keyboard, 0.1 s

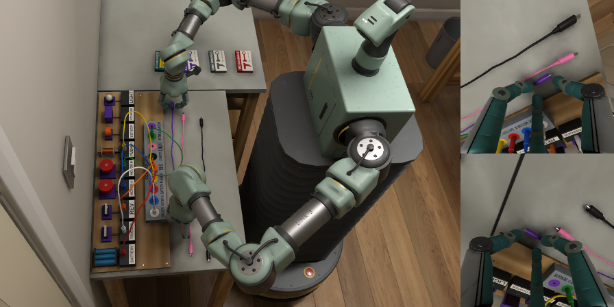R -38 1258 955, -1 100 4, 12 4 -99, 30, tips 0 -37 146, 13 8 146, -15 7 147. L 22 1258 530, 1 100 -4, 10 -5 -99, 29, tips 0 37 147, 13 -8 146, -13 -8 146. Base. Camera 1297, 10 85 52, 99 -12 0

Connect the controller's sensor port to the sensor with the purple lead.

-
